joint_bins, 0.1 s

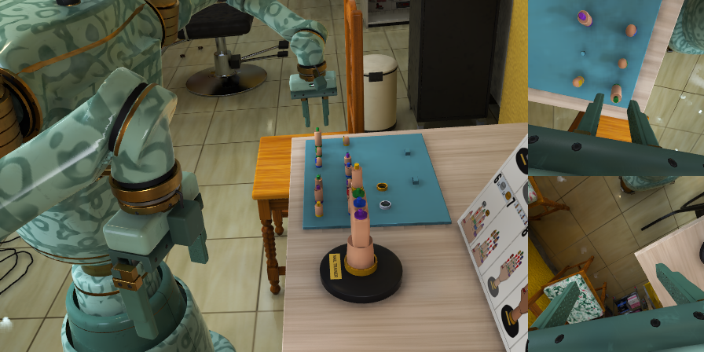R joints 93 69 -64 111 149 -141 96, 439 -362 1045, 0 0 -100, 0 100 0, 110. L joints 84 93 -98 117 -124 79 -70, 348 464 832, 3 0 -100, -96 -28 -3, 35. Torso joints 281. Base. Camera 741 -744 1463, -36 77 -52, 93 36 -11

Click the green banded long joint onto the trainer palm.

128 128 128 128 128 128 128 255 128 128 128 128 128 128 128 81 128 128 128 128
